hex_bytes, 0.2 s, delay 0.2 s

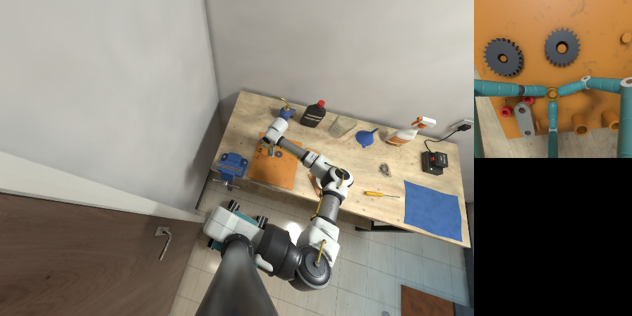R 209 1104 486, 0 100 0, -84 0 -55, 19, tips 0 -16 167, 13 8 168, -14 8 168. Base. Camera 1096, 0 93 36, 100 0 0

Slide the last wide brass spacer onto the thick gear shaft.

800800800800800800FCE8008008008008008007F4807807800800800
